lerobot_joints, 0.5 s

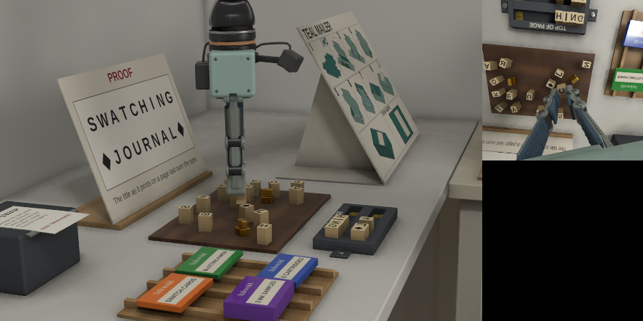R joints -10 37 18 95 -14 50 5, 515 203 80, 0 0 -100, -48 88 0, 17. Torso joints 317. Camera -37 1144 377, 49 -84 -24, -87 -49 -3
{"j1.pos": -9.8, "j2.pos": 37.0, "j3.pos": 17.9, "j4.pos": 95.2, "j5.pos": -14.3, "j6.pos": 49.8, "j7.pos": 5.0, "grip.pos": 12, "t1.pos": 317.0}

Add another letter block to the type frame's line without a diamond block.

{"j1.pos": -18.1, "j2.pos": 26.8, "j3.pos": 5.5, "j4.pos": 110.8, "j5.pos": -4.0, "j6.pos": 42.9, "j7.pos": 50.5, "grip.pos": 8, "t1.pos": 317.0}
